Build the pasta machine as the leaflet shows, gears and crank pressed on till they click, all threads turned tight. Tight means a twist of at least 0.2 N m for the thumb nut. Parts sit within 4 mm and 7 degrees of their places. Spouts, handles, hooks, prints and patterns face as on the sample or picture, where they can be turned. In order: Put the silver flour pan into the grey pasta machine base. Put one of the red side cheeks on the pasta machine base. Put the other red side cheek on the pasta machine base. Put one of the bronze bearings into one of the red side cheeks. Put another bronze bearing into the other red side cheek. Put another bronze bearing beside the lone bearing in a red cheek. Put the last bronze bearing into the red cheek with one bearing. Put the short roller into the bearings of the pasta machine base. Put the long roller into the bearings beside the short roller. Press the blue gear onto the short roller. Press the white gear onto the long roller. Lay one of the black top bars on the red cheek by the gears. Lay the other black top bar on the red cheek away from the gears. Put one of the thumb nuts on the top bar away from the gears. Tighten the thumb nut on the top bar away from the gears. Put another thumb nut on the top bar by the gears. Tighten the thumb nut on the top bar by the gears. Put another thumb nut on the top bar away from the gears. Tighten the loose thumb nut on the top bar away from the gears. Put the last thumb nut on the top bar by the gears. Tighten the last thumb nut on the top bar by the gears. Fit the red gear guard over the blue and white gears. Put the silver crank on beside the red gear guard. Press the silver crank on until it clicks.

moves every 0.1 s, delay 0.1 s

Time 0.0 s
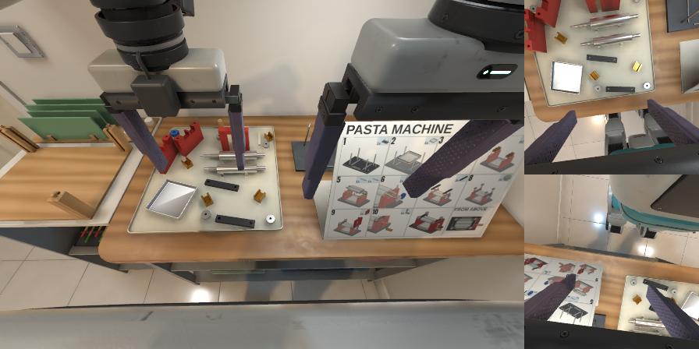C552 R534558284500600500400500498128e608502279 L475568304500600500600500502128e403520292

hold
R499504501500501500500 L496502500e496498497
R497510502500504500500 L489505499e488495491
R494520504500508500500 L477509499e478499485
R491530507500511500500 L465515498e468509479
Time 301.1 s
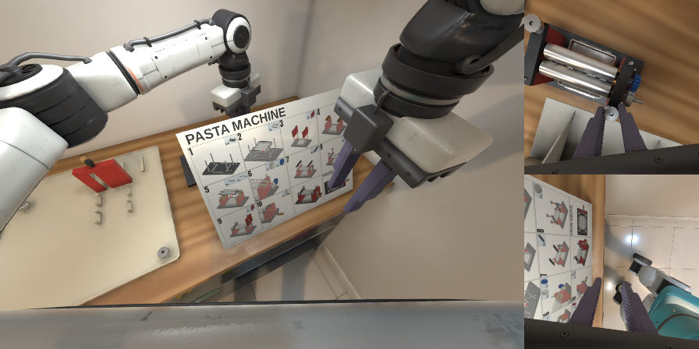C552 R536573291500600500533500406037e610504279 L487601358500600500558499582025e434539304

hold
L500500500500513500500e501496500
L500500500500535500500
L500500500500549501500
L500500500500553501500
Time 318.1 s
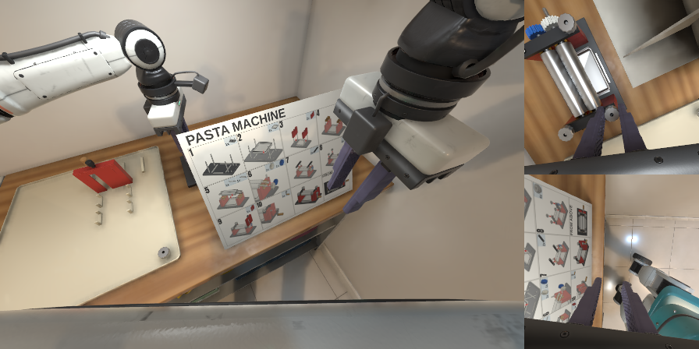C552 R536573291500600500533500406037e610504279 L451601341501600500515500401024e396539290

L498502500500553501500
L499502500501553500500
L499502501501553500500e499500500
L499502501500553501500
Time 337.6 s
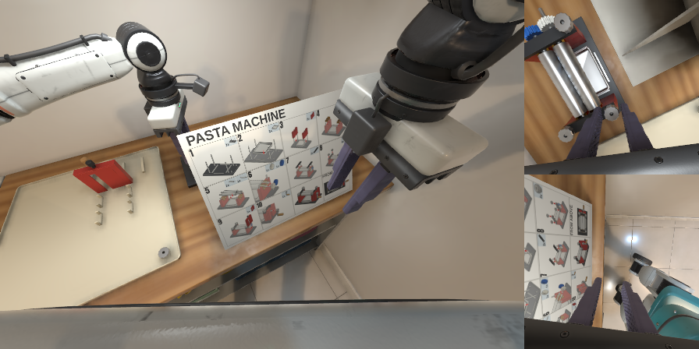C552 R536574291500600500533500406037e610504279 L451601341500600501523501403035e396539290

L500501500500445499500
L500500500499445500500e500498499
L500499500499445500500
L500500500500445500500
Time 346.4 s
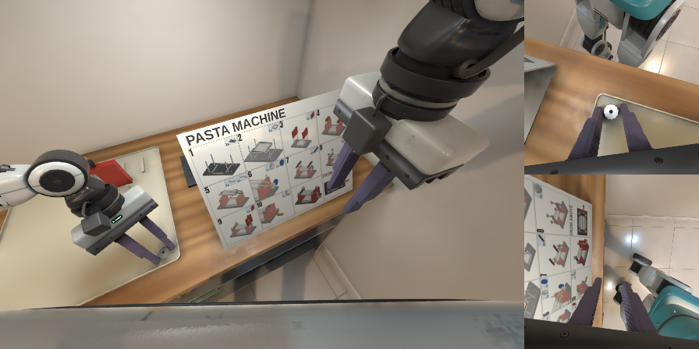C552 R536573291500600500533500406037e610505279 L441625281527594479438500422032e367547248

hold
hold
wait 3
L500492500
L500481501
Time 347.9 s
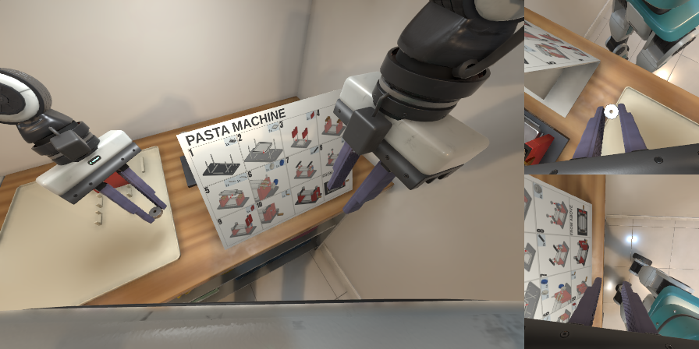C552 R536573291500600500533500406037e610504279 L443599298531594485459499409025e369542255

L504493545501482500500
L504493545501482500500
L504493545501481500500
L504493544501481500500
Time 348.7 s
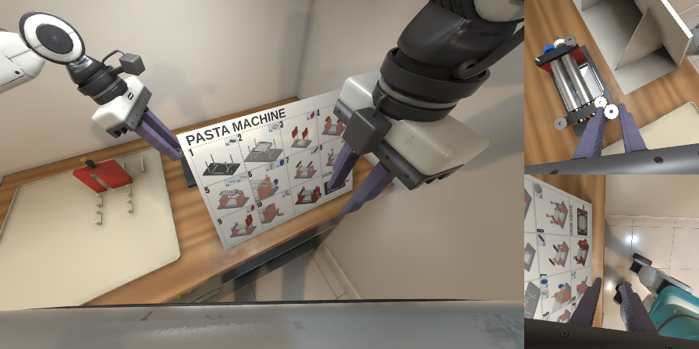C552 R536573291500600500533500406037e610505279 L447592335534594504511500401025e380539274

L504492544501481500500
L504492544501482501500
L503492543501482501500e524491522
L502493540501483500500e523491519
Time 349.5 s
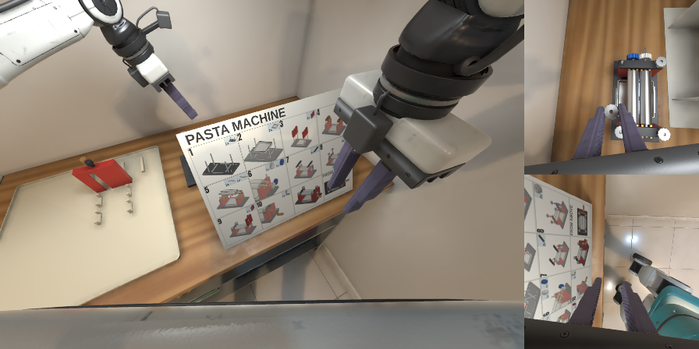C552 R536573291500600500533500406037e610504279 L449586371527594520559500419025e397535291

hold
L499500500
hold
B500500499
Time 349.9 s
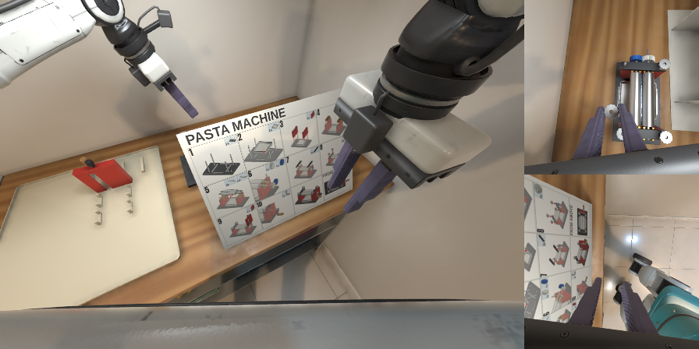C552 R536573291500600500533500406037e610504279 L449586372527594521560501420025e398535291

B500500489
B500500471
L502500500 B500500456
R502500500 L503500500 B500500449
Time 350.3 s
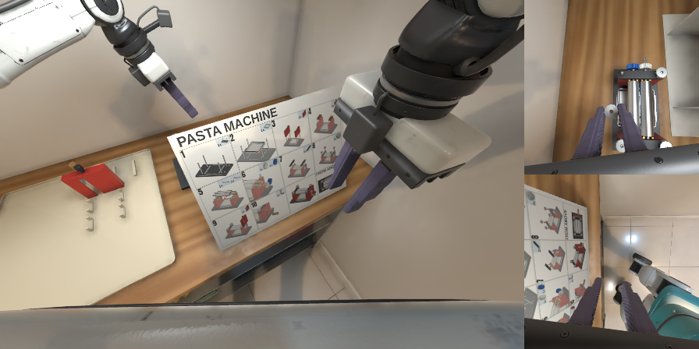C552 R536573291500600500533500406037e609504281 L449586372527594521560501420025e397535289

B500500454
B500500468
B500500487
R498500500 L498500500
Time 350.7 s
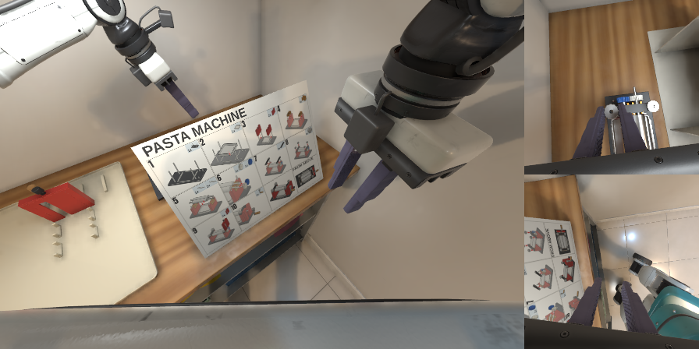C552 R536573291500600500533500406037e609504279 L450586372527594521560501420025e398535291

hold
hold
hold
hold
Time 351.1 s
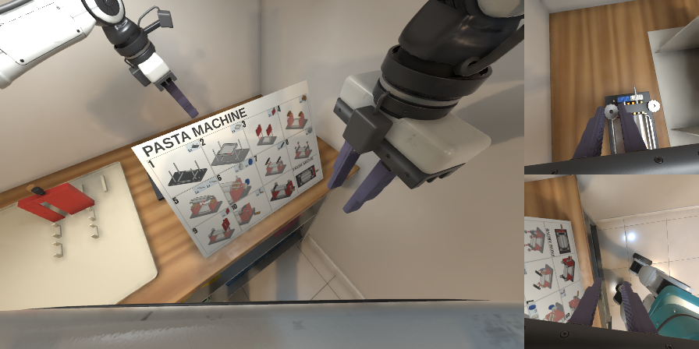C552 R536573291500600500533500406037e610504279 L449586372527594521560501420025e398535291

hold
L499503500
L499506500
L500507500
L500506500
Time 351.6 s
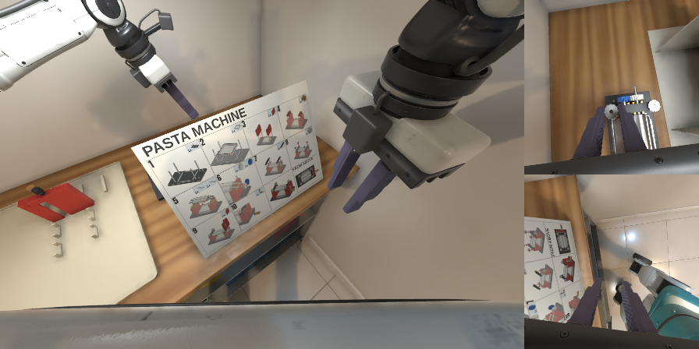C552 R536573291500600500533500406037e610504279 L449588372527594521560501420025e398535291

L500504500
hold
hold
hold
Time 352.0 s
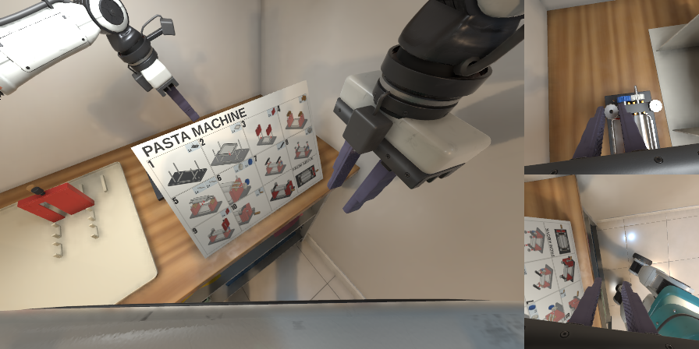C552 R536573291500600500533500406037e610504279 L449589372527594521560501420025e398536291

L500506500
L500512500
L500515500
L500515500
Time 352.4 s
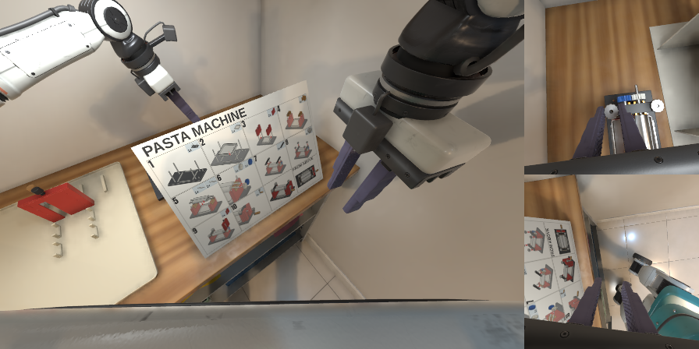C552 R536573291500600500533500406037e610504279 L449593372527594521560501420025e397538291

L500514500
L500511500
L500508500
L500507500
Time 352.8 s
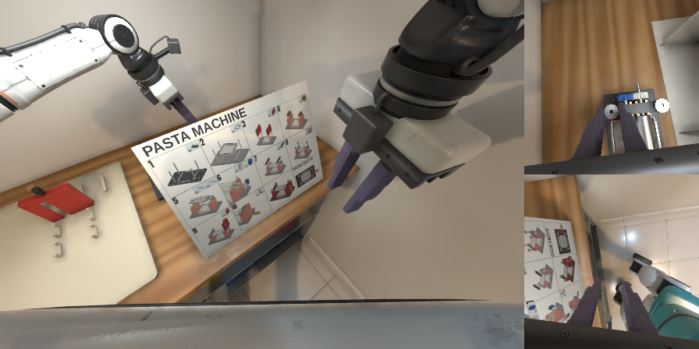C552 R536573291500600500533500406037e610504279 L449598372527594521560501420025e397540291

hold
hold
L500501500500500500511
hold
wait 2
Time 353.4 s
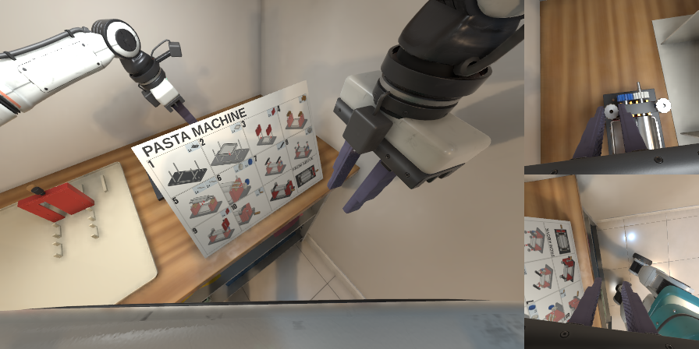C552 R536573291500600500533500406037e610504279 L449599372527594521560501420025e397541291

L500501500
hold
hold
hold
L500500500498500502500
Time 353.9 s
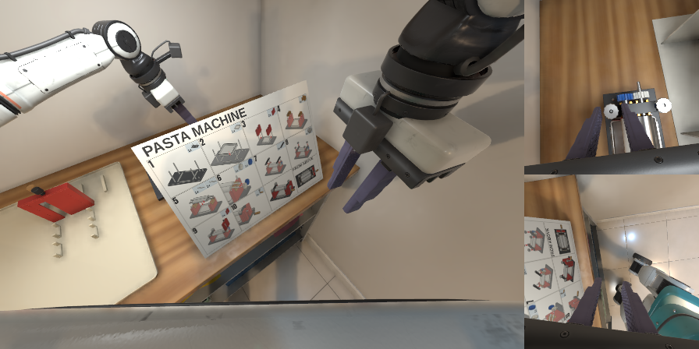C552 R536573291500600500533500406037e610504279 L449600372527594521560501420036e397541290

L500500500496500505500
L501501501493500509500
L500502500491500512500
L500502500490500513500
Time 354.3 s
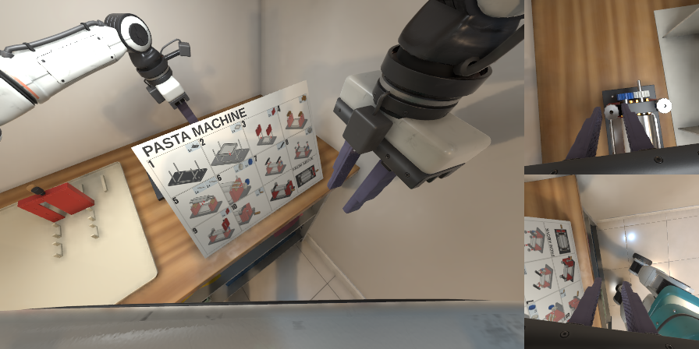C552 R536573291500600500533500406037e610504279 L449600372518597513560500420036e403540294

L499501500490500513500
L500500500493500510500
L500500500496500507500
hold
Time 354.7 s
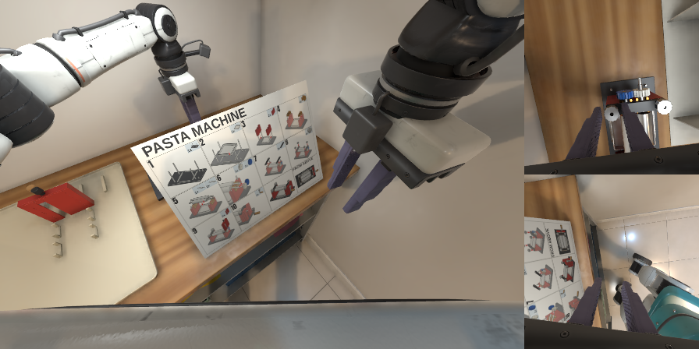C552 R536573291500600500533500406037e609504279 L449601372502600501560500420036e419536301

hold
hold
L500500500500500500464
hold
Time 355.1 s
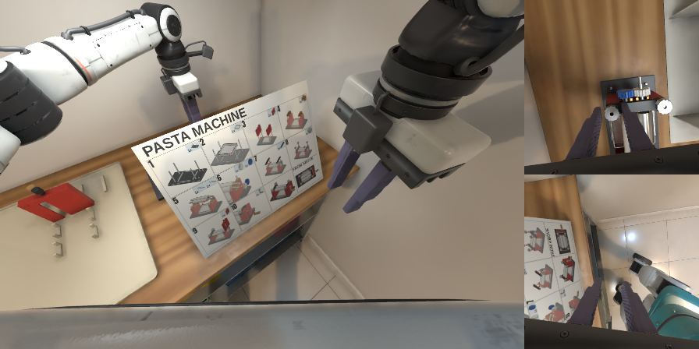C552 R536573291500600500533500406037e610504279 L449601372500600500560500420036e422536302

hold
hold
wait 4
L500500500500522500500
L500500500500544500500e500496500
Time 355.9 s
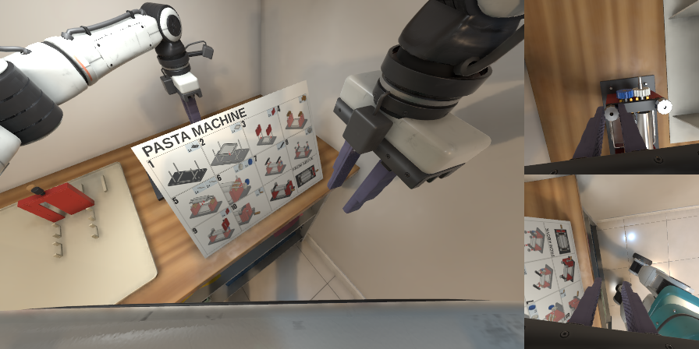C552 R536573291500600500533500406037e610504279 L449601372500600500560500420025e422536302

L500500500500552500500
L500500500500553500500
L500500500500553500500
L500500500500553500500
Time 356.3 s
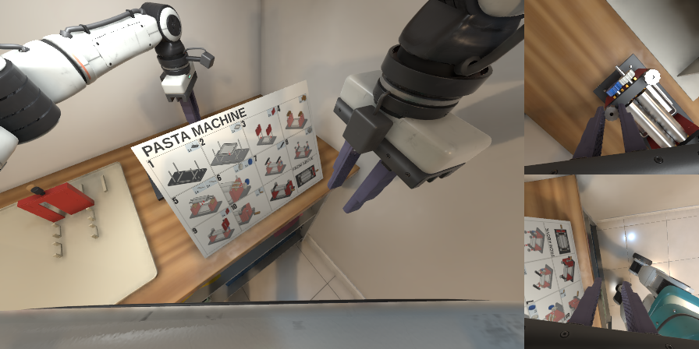C552 R536573291500600500533500406037e610504279 L449601372500600500491500400025e422536302

L500500500500553500500
L500500500500553500500e501497501
L500500500499553500500
L500500500500553500500
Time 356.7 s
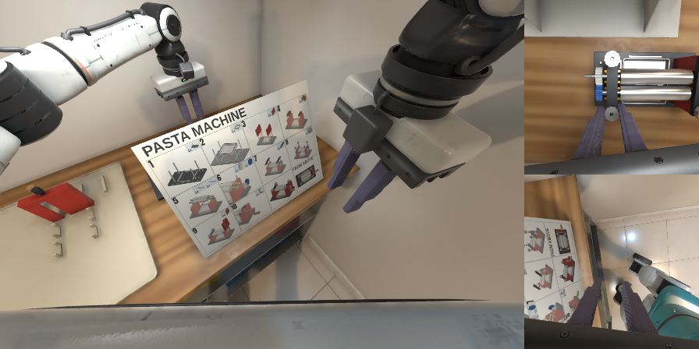C552 R536573291500600500533500406037e610504279 L449601372500600500429500430025e421536302

L500500500500553500500
L500500499500549500500
L500500499500530500500
hold
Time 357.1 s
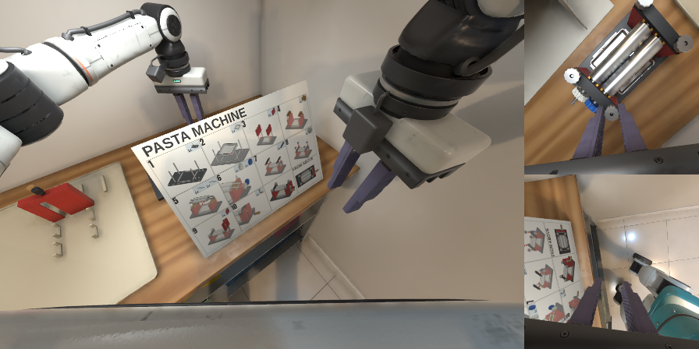C552 R536573291500600500533500406037e610504279 L449601372500600500400500502025e421537302

L500499500500502500500
hold
hold
hold
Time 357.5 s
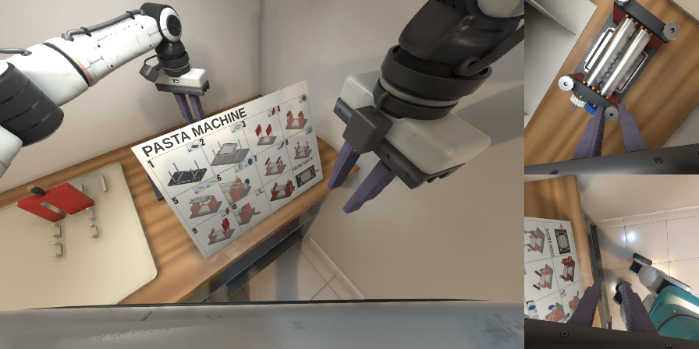C552 R536573291500600500533500406037e610504279 L449601372500600500402500520025e422537302

hold
hold
hold
hold
L500498500500500500510
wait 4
L500500499
L500501499500487500500
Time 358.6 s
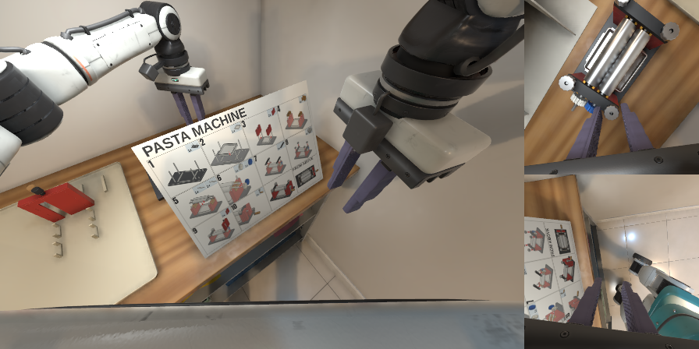C552 R536573291500600500533500406037e610504279 L449600372500600500402500520035e422536302

L500501500500465500500e501497501
L500501500500451500500
L500500500500447500500
L500500500500446500500
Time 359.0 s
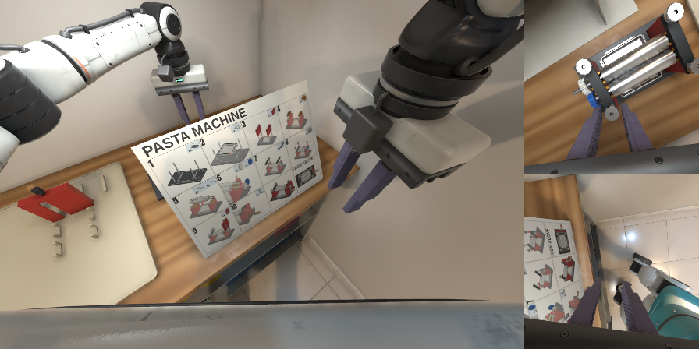C552 R536573291500600500533500406037e610504279 L449600372500600500406500466035e421536302

L500500500500445500500e501498501
L500500500500445500500
L500500500500446500500
L500501500500446500500
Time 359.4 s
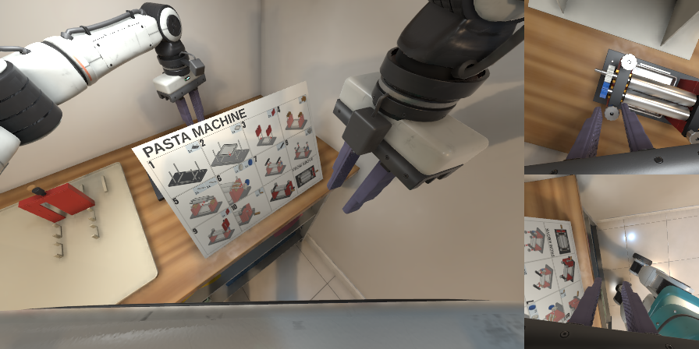C552 R536573291500600500533500406037e610505279 L449601372500600500452500412035e421536302

L500500500500445500500e501499501
L500500499500445500500
L500500500500446500500
L500500500500446500500e502499501
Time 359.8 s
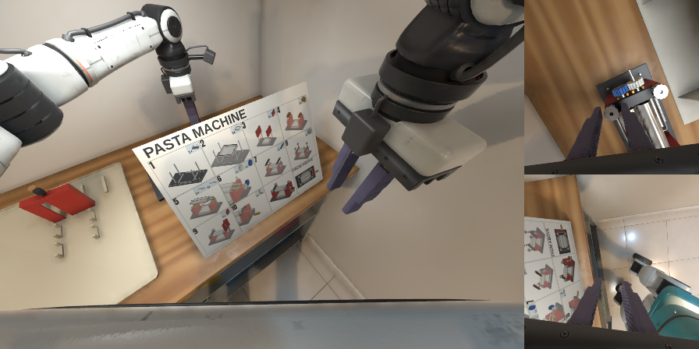C552 R536574291500600500533500406037e610505279 L449601372500600500533500406035e421537302

L500500500500446500500
L500499500500446500500
L499500500500445500500e501496500
L500501500500445500500
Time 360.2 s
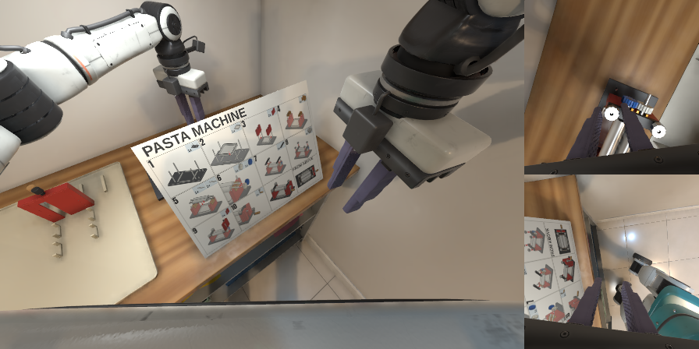C552 R536573291500600500533500406037e610504279 L449600372500600500595500470035e422536302

L500499500500446500500
L500500499500446500500
L500500500500445500500
L500500500500445500500
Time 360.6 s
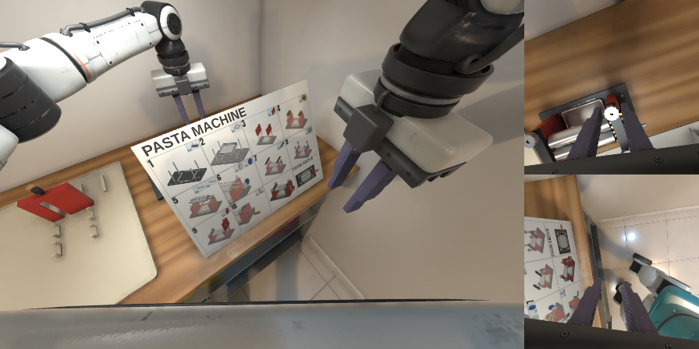C552 R536573291500600500533500406037e610504279 L449600372499600500591501540035e422535302

L500500500500446500500e500497499
L500500500501446500500
L500499500501446500500
L500500500500446500500
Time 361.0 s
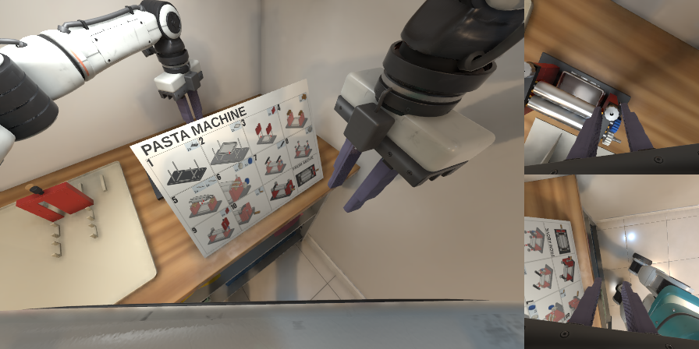C552 R536572291500600500533500406037e610504279 L449599372499600500522500598035e422534302

L500501500500445500500
L501500500500445500500e500497499
L500500500500446500500
L500500500501458500500
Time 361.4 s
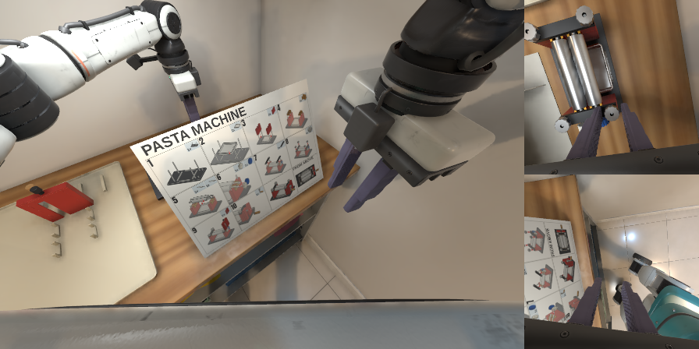C552 R536572291500600500533500406037e610504279 L449600372500600500443500582035e422534302

L500501500500480500500
L499500500500495500500
hold
hold
